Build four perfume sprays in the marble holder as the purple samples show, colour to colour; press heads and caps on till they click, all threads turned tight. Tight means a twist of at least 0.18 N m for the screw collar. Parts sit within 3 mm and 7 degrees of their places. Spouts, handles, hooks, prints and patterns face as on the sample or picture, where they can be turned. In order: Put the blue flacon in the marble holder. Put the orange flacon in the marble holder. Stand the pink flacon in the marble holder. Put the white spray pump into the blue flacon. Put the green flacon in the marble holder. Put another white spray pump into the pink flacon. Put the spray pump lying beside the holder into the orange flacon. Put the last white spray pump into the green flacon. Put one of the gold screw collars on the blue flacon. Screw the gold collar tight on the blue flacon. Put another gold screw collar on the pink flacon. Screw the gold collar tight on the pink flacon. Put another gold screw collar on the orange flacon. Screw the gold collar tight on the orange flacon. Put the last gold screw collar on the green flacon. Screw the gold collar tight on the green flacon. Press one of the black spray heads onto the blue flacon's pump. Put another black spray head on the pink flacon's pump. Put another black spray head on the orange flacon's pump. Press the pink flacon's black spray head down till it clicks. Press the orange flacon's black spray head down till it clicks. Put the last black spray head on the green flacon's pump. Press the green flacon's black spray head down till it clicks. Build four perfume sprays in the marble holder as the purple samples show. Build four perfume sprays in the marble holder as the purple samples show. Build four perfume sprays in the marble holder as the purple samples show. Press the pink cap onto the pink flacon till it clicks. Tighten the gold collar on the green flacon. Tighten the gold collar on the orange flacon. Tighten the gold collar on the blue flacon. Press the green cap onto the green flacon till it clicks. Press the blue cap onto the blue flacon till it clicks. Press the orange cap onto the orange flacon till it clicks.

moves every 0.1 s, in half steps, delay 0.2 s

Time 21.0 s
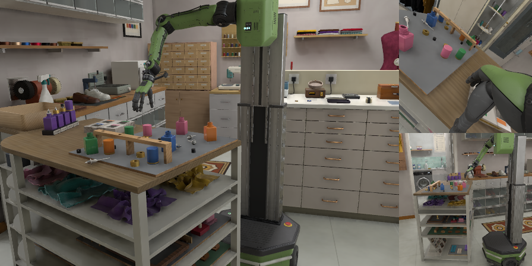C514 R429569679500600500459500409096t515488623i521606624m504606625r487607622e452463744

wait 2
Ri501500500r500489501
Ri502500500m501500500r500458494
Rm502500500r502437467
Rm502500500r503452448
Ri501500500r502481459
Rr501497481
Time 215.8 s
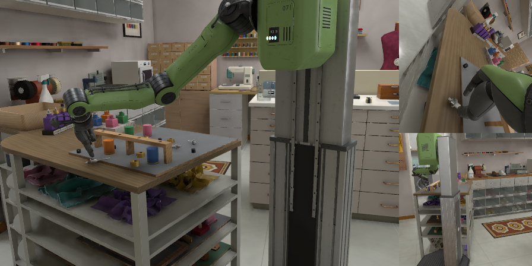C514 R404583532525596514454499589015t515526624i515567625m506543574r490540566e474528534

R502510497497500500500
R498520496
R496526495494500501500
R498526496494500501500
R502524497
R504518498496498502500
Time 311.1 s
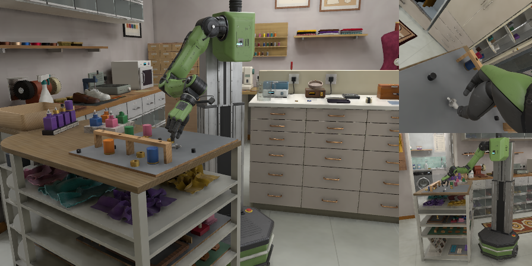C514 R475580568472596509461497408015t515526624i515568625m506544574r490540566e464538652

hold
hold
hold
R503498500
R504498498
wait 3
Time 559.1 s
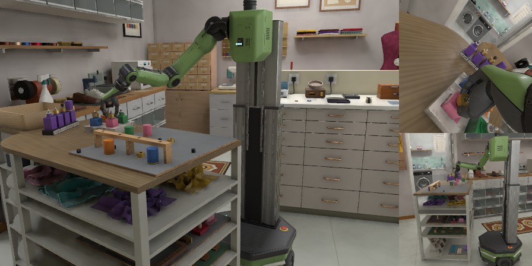C514 R392571650502599515401500511024t515527625i524565626m506566626r490540566e461532700

Rt503529488i498486495m500485494r500500497
Ri498485496r500500497
Rt502527489r500500497
Rm499484494r500500497
Ri497485495r500501497
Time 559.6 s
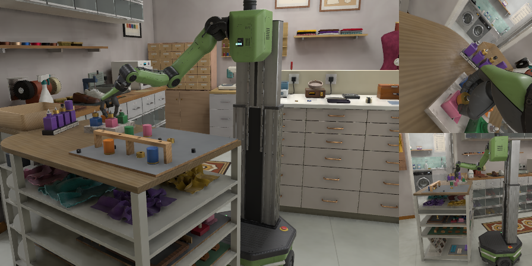C514 R392572650502599515401500511021t516530623i524566625m506567625r490540562e461532700

hold
R502498501499502502500r500501498
R502498504494514501500
R503496507489526502500
R500496507486532502500t504528489r500501499
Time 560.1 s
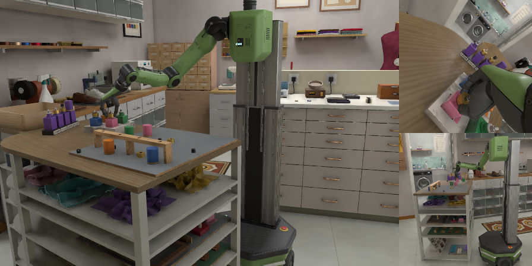C514 R392572650501599514401500512021t515530623i524566625m506566625r490541558e461532700

R501498506484534506500
R501498506481534506500
R503498507483534507500
R503498507484528506500t508529489i498488496r500501499
R502500504485522507500
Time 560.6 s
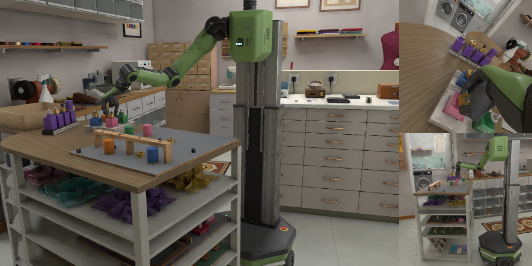C514 R392571651499600500408500539021t513529624i524563624m506567625r490542556e461532701

R502500504488518506500
R502500504488516506500
R500500503492512504500
Rt509529489i498491497m499482493
R502502501
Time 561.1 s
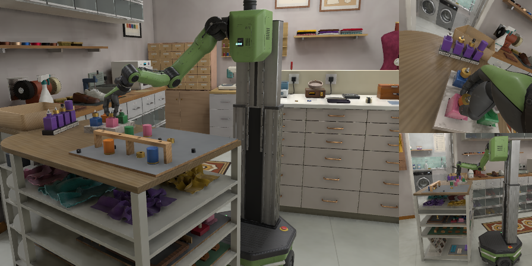C514 R392571651492599489416500554020t512530624i524562624m506567625r490543556e461533703

hold
Rt507523493i498493498m500486495
Rt502508498i499498499m500495498
Rt499499500i500501500m500501500
Rt500498500i500502500m499502500
Rt500497500i500503500m500503500
R500500500t500497500i500503500m500504500
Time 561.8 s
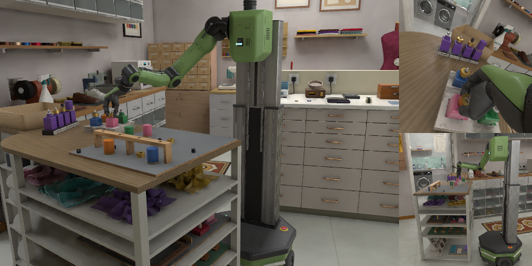C514 R392571651492599488417500555023t512528624i524564624m506568625r490543556e461533703

Rt501494500i500507500m500504500r500498504
Rt502495500m500501500r500497506
Ri500503501r500498507
Ri500501501r500499506
Rt501500500
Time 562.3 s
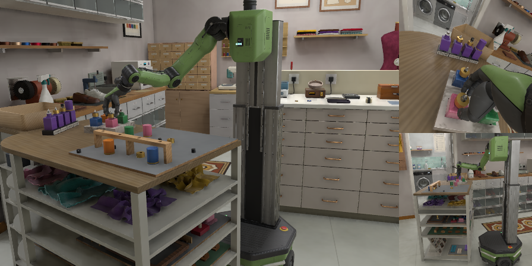C514 R393571651492599488417500556036t513522624i524571625m506573625r490541559e461533703

Rr500500502
Rr500500501
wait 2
R501478498502500501500
R501456498502502501500
R501442498503502502500
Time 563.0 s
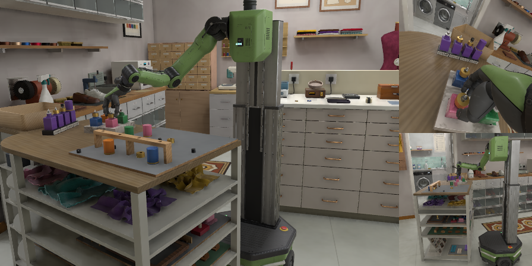C514 R392571651492599488417500556037t515521624i524572626m506573625r490540566e461533703

R502444501503502502500
R500462500502502501500
R500484500
hold
hold
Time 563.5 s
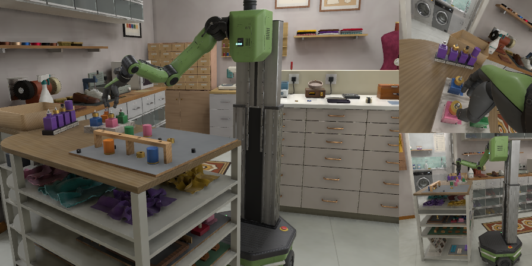C514 R393560651490599490418498557037t515521624i524572626m506573625r490540566e458530702

Rt500499501i500502501m500499500
Rt500492502i498510502m500492496
Rt500481502i495521501m499475477
Rt500473499i494527498m500475462
Rt501476497i494521496m500484460
Rm501495477
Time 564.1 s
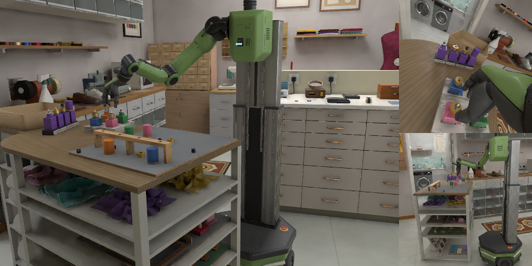C514 R393559651490599490418498557046t514511626i521584628m506559617r490540566e458530702

Rm501499489
Rm500500495
Rm500500497
R505502493501496498500t500508502i500492501
R513504482502488497500t500512502i500488501
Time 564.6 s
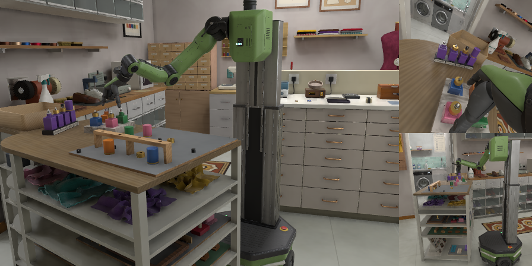C514 R393559651491599490418498557071t515488623i516603625m506544576r490540566e458530702

R521508466501480496500t500514501
R530510453502470494500t500510499i500495498
R538512446502464494500t499509499i499493499
R541512441502462494500t499511500i499489500
R547514440502460494500t500504500i500496500
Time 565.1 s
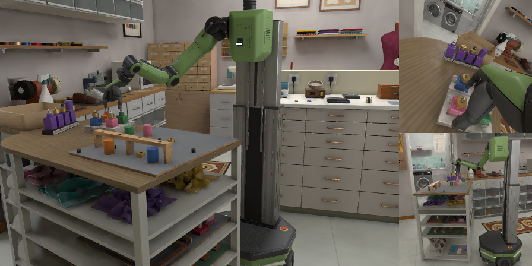C514 R396561646495599490411500546049t515503625i516590626m506543574r490540566e460532700

R548512438502460494500t501514499i501487499m500500498r500500499
R551512441503460495500t500503500i500496500m500501500r500500501
R551514441502460497500t500503500m500500501r500500501
R554514443502460497500m500500501
R556514444502460497500
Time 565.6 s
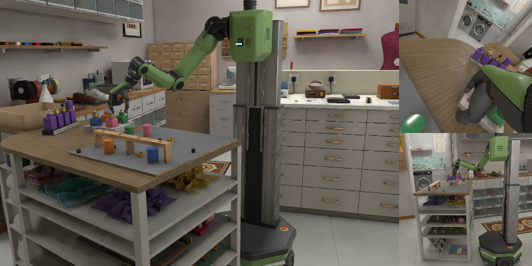C514 R408564631503600493401504513027t515517624i515575625m506544573r490540565e466537694

R561514445501460498500
R562514446501460498500
R563514449500460500500
R564514450502460501500
R566516451502460501500
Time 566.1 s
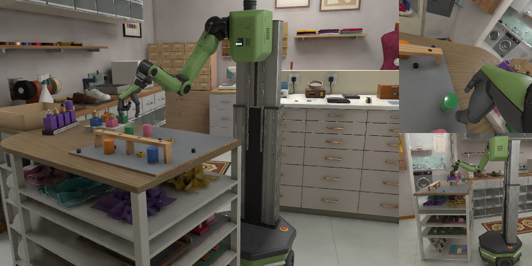C514 R423568617507600496403506478029t515517624i515577626m506544574r490540566e475542688

R569514453502460501500
R571516454500460503500
R571516457500460503500
R572518460499460504500
R572518463499460504500
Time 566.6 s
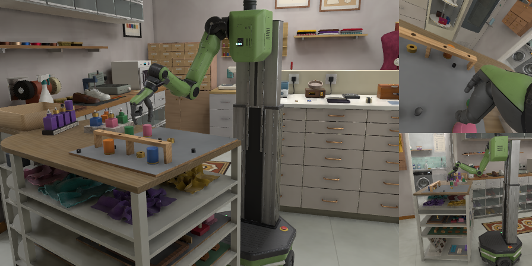C514 R439571606506600500417505445029t515517624i515577626m506544574r490540566e486547682

R570520466499462504500
R564520471499466504500
R556522476499472504500
R548522480499476504500
R540520484499480504500
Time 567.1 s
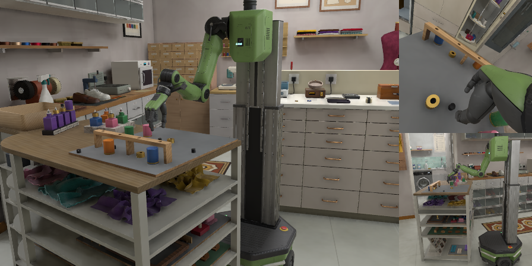C514 R456576597502600502440502420029t515517624i515577626m506544574r490540566e499551679

R532518488499484502500
R520512492499490502500
R511506495
hold
hold
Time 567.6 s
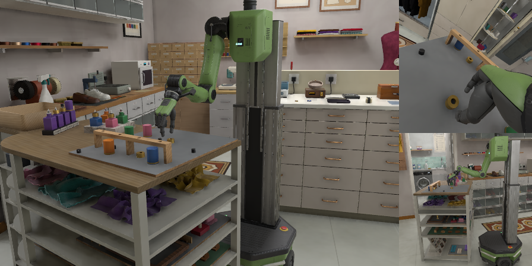C514 R465581593498600501454500411029t515517624i515577626m506544574r490540566e506552678

hold
R507510497
R513520495500500497500
R513526495500498497500
R511524495
R507522497
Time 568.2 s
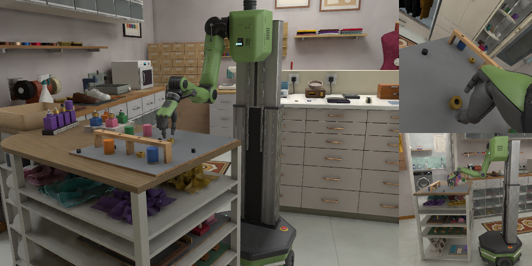C514 R467583592499600501454500411029t515517624i515577626m506544574r490540566e507553678

R504518498
R501510498
R500504500
hold
hold
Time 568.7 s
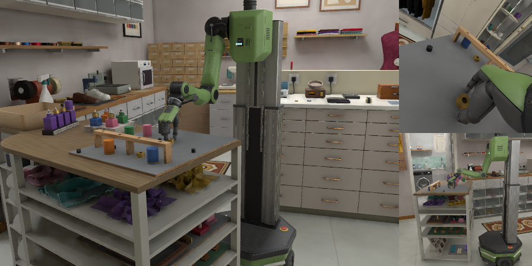C514 R468588592500600500455500411029t515517624i515577626m506544574r490540566e509553679

Rt500504500i500495500
Rt500512500i500487500
Rt500512500i500487500
Rt500511500
Rt500499500i500497499
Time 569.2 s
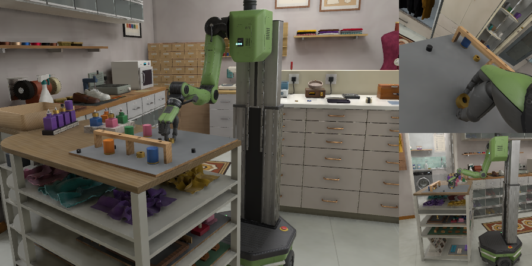C514 R468588592500600500455500411017t515524624i515569626m506544574r490540566e509553679

Rt500503499i501492498m500500499r500500499
Rt501508497i502488496m500500497r500500497
Rt501513496i502487496
Rt501513497m500500497r500500497
Rt501514497m500500497r500500497
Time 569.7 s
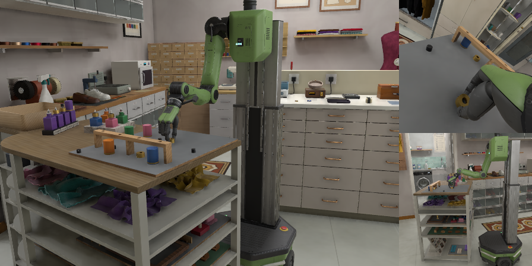C514 R468588592500600500455500411014t515525624i515564625m506544572r490540564e509553679

Rm500500497r500500497
Rm500500497r500500497
hold
R498498499500502500500t501513497m500500497r500501497
R488488499500506497500
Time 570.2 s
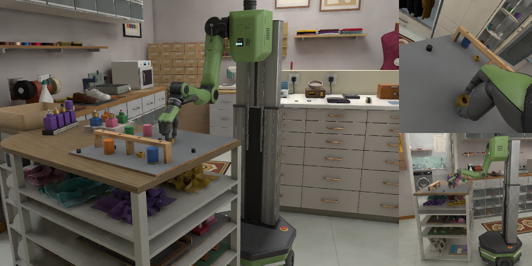C514 R468588592500600500455500411014t515526624i515564625m506544568r490540560e509553679

R473474501501512498500m500500497r500501498
R453460504501518498500
R438454508501526496500m500501498r500501499
R424452511502532494500
R414454515502538494500
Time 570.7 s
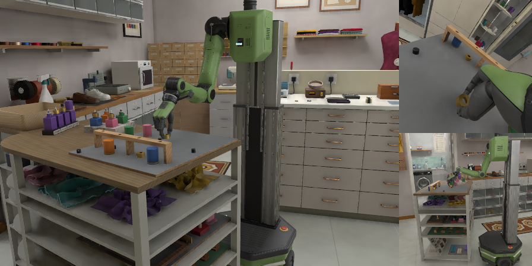C514 R462582592502600500447501415014t515526624i515565625m506544564r490542557e504552678

R409458522503540495500
R410464527503540495500
R414470533502540497500
R416472536502540497500
R418474540502540497500
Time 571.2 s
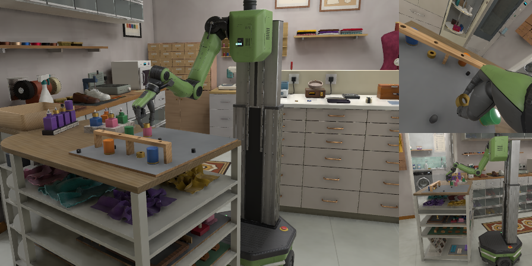C514 R441572597507600501422506438014t515526624i515565625m506545563r490542556e489546675

R419476543501540498500
R422478548501540498500
R426480553501542498500
R431480554501540498500
R433484558504540498500
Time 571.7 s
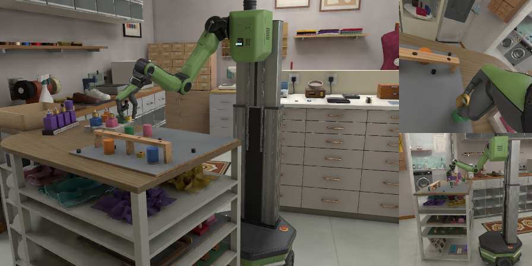C514 R420566607510600499405509469014t515526624i515565625m506545563r490542556e475539677

R434484559504540498500
R438486561503540500500
R443488565503540500500
R447488565503540500500
R450488568503542500500
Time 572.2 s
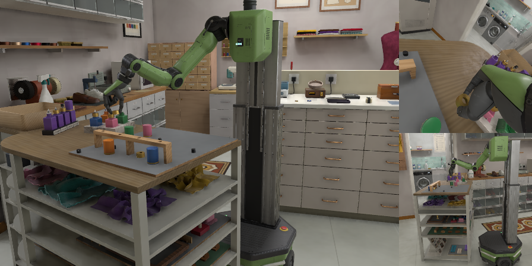C514 R404562622511599497401511505014t515526624i515565625m506545563r490542556e465532681

R455490568502540501500
R458492571503540502500
R461492570504540501500
R465494571504540501500
R468494570503540502500
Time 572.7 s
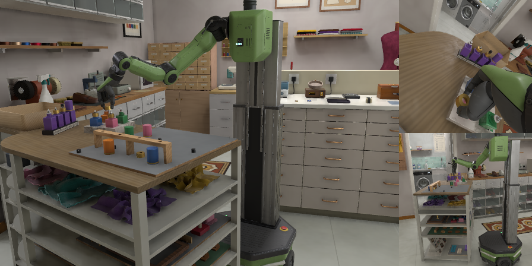C514 R392560639509599496409510540014t515526624i515565625m506545563r490542556e458527686

R471496573505540503500
R474496572505540503500
R477496572506540502500
R481498569506540502500
R485500567505540503500
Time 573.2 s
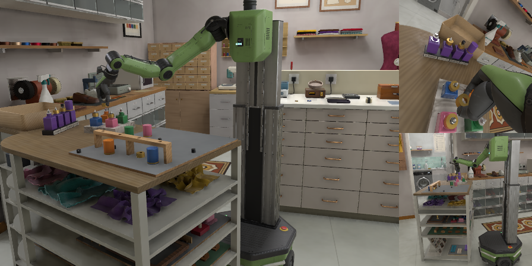C514 R384559656506600496428507570014t515526624i515565625m506545563r490542556e453522691

R490502564505536503500
R492504558505532503500
R493508551505530503500
R496510544505526503500
R499510536505520503500
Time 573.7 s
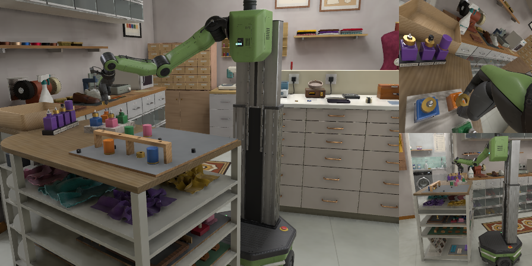C514 R380559672503600499454502589014t515526624i515565625m506545563r490542556e450518695

R499510529503516502500
R500508522503512502500
R501504513502508501500t502514496i501489497r500501499
hold
hold
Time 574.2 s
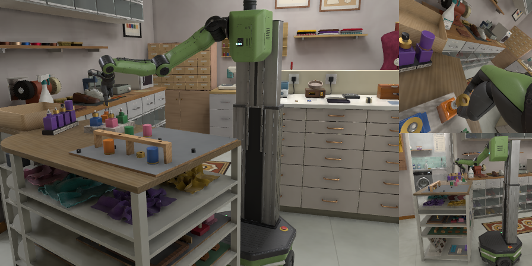C514 R379562680500600502469499595014t515526624i515565625m506545563r490542556e449517697

hold
R496504495497500500500t501512497i502487497
R494510491496500499500
R494516491497498500500
R498518496
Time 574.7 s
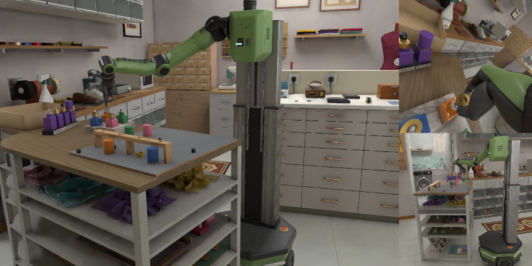C514 R379562680500600501470499595013t516527624i515566626m506545563r490543555e449517697

R500518500500498500500
R500514500500498500500
R500508500500498500500
hold
Rt499512497
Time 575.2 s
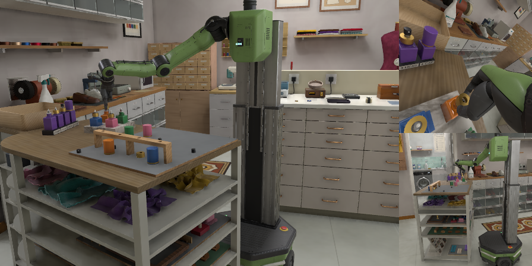C514 R378566679500600499468501595013t516527624i515566626m506545563r490543555e449518695

hold
hold
R502502501
R503506502500502500500
R503508502
